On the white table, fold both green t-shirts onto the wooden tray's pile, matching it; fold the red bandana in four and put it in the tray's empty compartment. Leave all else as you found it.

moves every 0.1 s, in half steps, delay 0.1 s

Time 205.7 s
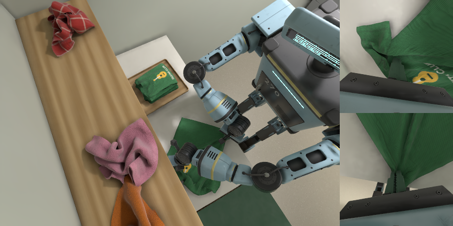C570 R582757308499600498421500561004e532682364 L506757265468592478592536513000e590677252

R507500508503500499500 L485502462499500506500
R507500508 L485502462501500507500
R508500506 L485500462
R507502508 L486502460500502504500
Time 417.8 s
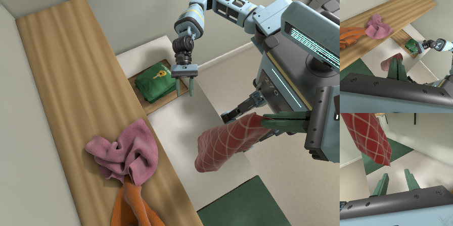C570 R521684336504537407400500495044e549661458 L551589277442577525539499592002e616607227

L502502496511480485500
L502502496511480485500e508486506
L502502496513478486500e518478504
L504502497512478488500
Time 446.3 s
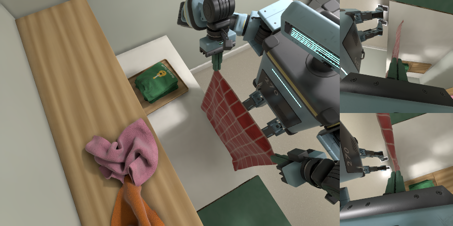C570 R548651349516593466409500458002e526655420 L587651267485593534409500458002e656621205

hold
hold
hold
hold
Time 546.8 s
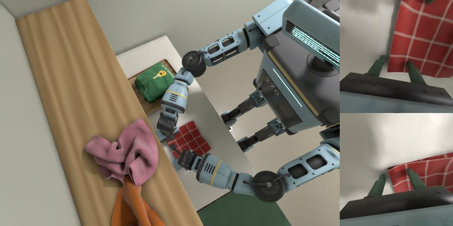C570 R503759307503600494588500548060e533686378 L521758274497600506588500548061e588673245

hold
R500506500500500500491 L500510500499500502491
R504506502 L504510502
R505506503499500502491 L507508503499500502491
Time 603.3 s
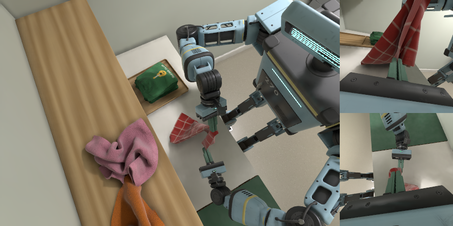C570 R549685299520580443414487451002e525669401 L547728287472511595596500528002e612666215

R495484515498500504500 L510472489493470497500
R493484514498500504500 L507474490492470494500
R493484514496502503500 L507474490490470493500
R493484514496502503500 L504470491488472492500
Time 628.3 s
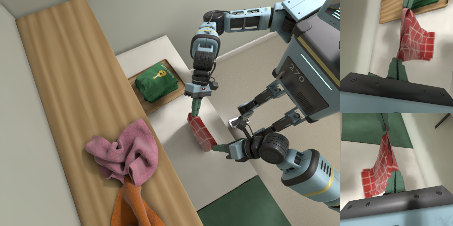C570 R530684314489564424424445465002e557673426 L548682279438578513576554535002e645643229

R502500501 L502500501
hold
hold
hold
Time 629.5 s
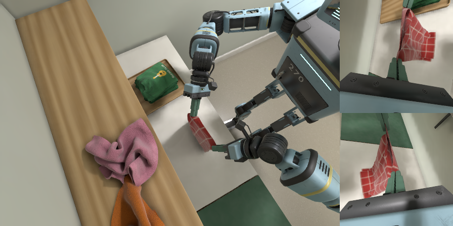C570 R528685313490564424425445464002e556673426 L546683279438577512575555536002e644643229

R442542482497494507500 L452542484496494509500
R441548479496494509500 L450548485496494509500
R440548481496494509500 L450550485496492509500
R442552482495494506500 L451552486497492507500
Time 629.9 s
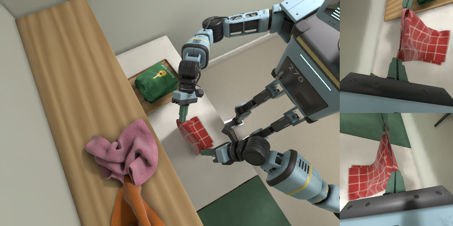C570 R517694310490562422429440462002e557677421 L536693276434574508571560537002e639648232

R444552483495494506500 L453552487497492507500
R447554482497496507500 L456554486497492507500
R451554482497496507500 L458556485497494507500
R458554482497496505500 L463554485496496505500
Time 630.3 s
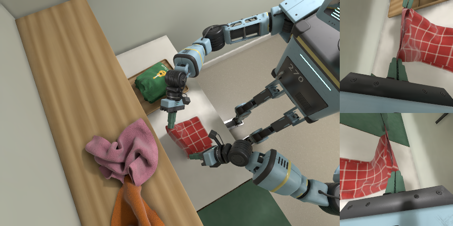C570 R506704306491559420433436461002e558680411 L527702273430571502566564539002e633655237

R465550486497498505500 L469550486496496503500e481522522
R472540489 L476538489498498504500
R481530493 L483528494
R491514496 L493514497499500502500
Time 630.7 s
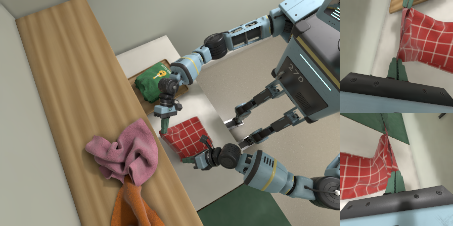C570 R498715303491557418436434461002e559683401 L519714270428569499564566539002e629661241

hold
hold
R502500501499500502500 L500500500
hold
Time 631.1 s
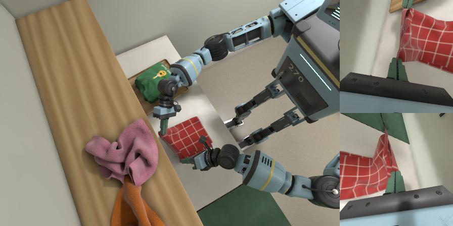C570 R497716302491557418436433461002e560682399 L519715270428569499563567539002e628662242

hold
hold
hold
R504504506 L508504506
R514510513 L516510512
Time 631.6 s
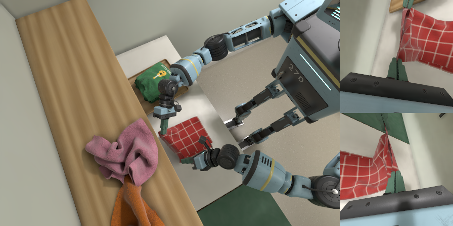C570 R497716303490557418437433461002e560683399 L519715270428569499563567539002e628662242

R527518522 L528518520
R539524529500502500500 L538522527
R544528534 L543526531498500499500
R545528532 L543530531
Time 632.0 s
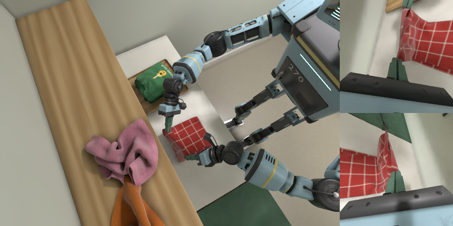C570 R504721308489557418437433462002e561687408 L526719275428569499563567539002e631665240

R543530531501500498500 L542530529
R544532529 L542532529
R544532529501502498500 L542532529499500497500e511516494
R544534529 L542536529e511516496
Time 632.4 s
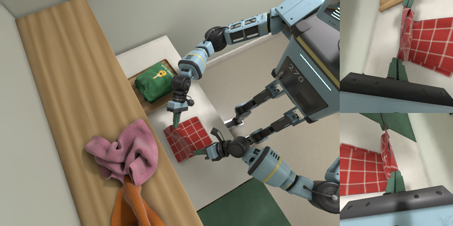C570 R512726313490557419436434461002e564692420 L534725281428569499563567539002e634670238

R542536529501502498500 L541534526499500497500
R543538527502500496500 L541538526502500496500
R543538527504500497500 L539538525502502496500
R541538526504502497500 L539538525502502496500
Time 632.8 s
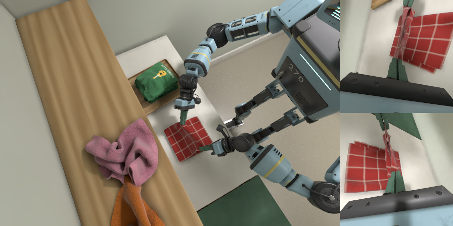C570 R523735320490558420434435462002e567696430 L544733287430571499565565539002e637674238

R538538527502502496500 L539538525502502496500
R539540525502502496500 L539540525502502496500
R539542525502502496500 L535540523502502496500
R540542523502502496500 L535542521502502496500e507520503
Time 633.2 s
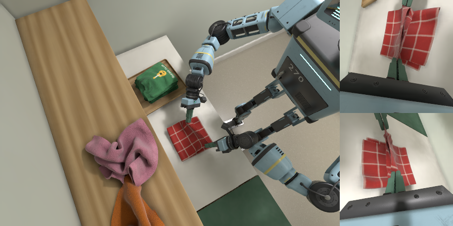C570 R531743326490560421432438462002e572699436 L552742293432573501568563538002e639680238

R534538522 L533540520
R531534519 L531534519
R524528516 L524526516
R517520510500502500500 L515518509
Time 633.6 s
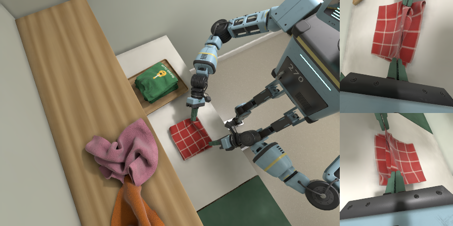C570 R539751330490561421431439462002e576702442 L559750297433574502569562538002e641685239

R508510506 L508510506500502500500
hold
hold
hold
R511500505 L501502498
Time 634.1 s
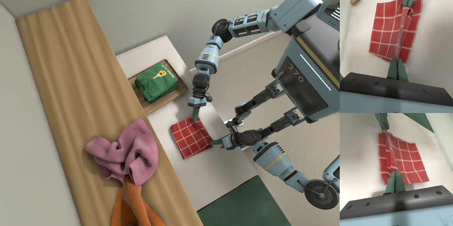C570 R540753331489560421431439462002e577703443 L560752298433574502569562538002e642687239

R520500509 L504502497
R523498513 L505502498
R517498510 L504502500
R511500505
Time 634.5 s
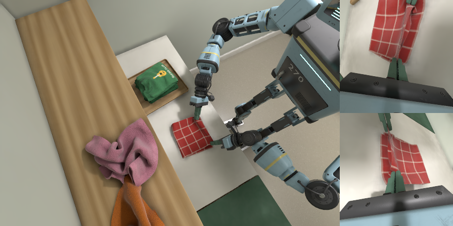C570 R543753332489560421431438462002e579703446 L561752297433574502569562538002e643687239

R504500502
hold
hold
R500500500500500500516 L500500500500500500515
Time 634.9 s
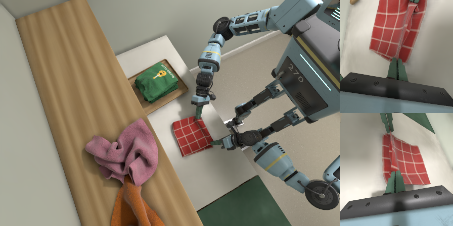C570 R545753334489560421431438462002e579703447 L561752297433574502569562538002e643687239

hold
hold
hold
hold
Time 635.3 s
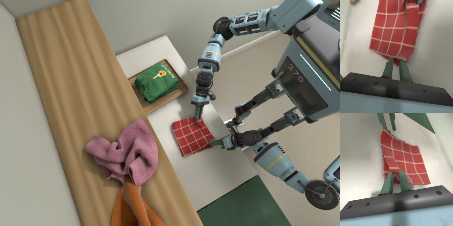C570 R545753334489560421431438462018e579703447 L561752297433574502569562538017e643687239

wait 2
R503498504 L506498501
R507496508 L510496502
R514490513 L518490504
R518484517 L523482507
R522474524 L530474507
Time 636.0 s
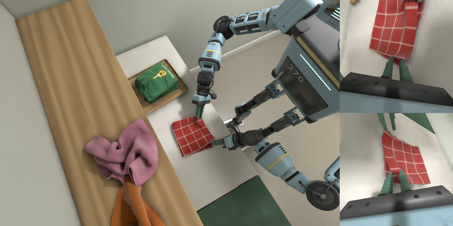C570 R546752335489560421431439462018e580702449 L563751298433574502569562538017e644687238

R525464527 L533464509
R526454530 L537454506e510478483
R524446529 L538444504e509472480
R517440526 L530440501e507470481
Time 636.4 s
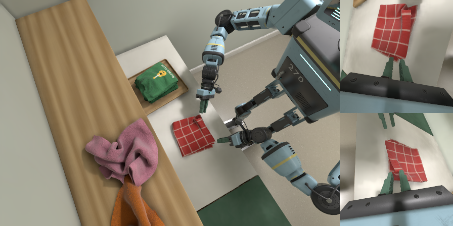C570 R552744341489560421431438463018e582698456 L570744300433574503569562538017e647684235

R510442520 L524444500e505472485
R503452512 L514454498
R503468508 L507468499
R501484503 L503484499
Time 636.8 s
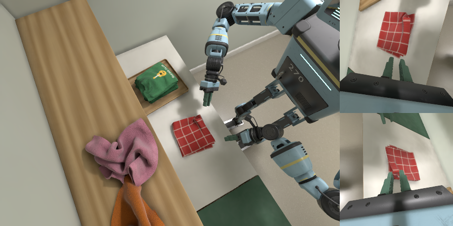C570 R554732345489561421431438463018e582692462 L576732300432574502569562538017e648678231

R500494500
hold
hold
R491498496503506495540 L503500499501496498507
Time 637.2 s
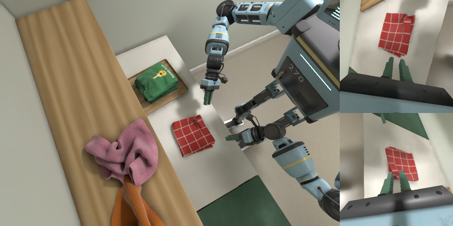C570 R554730346489560421431439463018e582691463 L576730299433574502569562538017e648677231

R484494492507514490540 L504498500503490495500
R476492489509522486540 L508498502506486492500
R475492488509528485529 L509500500507484490500
R473492487509530485500 L512502499505484489500
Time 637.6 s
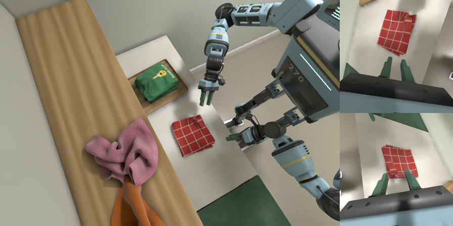C570 R550729344485565426422446469053e581693460 L577729299436577500568558545024e647678231

R474492485510530483500 L509500500505484489500
R474494485510530483500 L510500502508482488500
R476494484512530484500 L509500500508482488500
R478496485512530484500 L509500500505482489500
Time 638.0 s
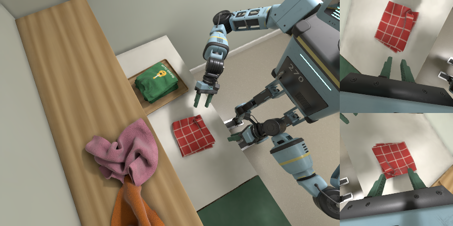C570 R545728341478573435410458484061e578697452 L579729299443582496566549556024e645678233

R481496484510528483500 L508502502505484489500
R481496484510528483500 L508502502507484490500
R481496484510530483500 L508500502507482490500
R483498485512530484500 L508500502505482489500
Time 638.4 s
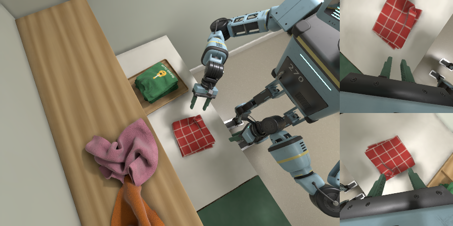C570 R540727338475581447404471501061e574699441 L581730300450586493562542566024e643679235

R485500484512528484500 L508500502505484489500
R487498485510528483500 L506502501505484489500e490498506
R487500485510530483500 L506502501507482490500
R489500486510530483500 L505500503507482490500
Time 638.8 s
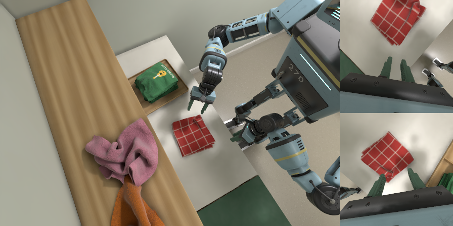C570 R537726335475588459404482521061e570699430 L583730300458590490556534576024e641680236

R492502485512530484500 L508502502508482488500
R492502485512530484500 L505502503505484489500
R492502483510528483500 L505502504505484489500
R494502484509528485500 L504504506507484490500
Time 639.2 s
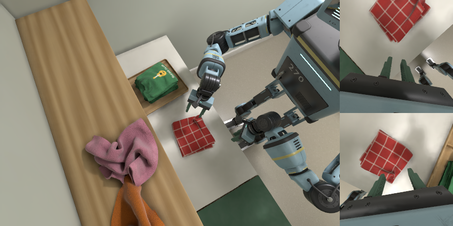C570 R535727331479594472409492541061e568699419 L584730300466594490548526584024e640681238

R495504482509530485500 L504504506507482490500
R496504480510530483500 L503504508505482489500
R499504479510528483500 L501506512506482487500
R499506479512528484500e490478451 L500508513508484488500
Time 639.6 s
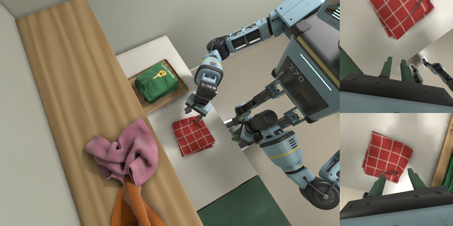C570 R534727328486597483420499560061e566697408 L585731302475596490538519591024e638682241

R501508478512528484500e487472456 L499508513507484490500
R499506478510530483500e493474453 L499510515505482489500
R502506477510530483500 L499510517505482489500
R503506475510528483500 L496510518507484490500
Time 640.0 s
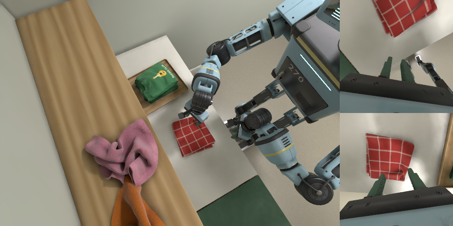C570 R534729323496600493435502576061e565692398 L585733305485599492527512596024e635685244

R505508476510528483500 L498510519507484490500
R506508474509530485500 L498510519507482490500
R508510473510530483500 L497512521507482490500
R508510473510530483500 L495512520505482489500
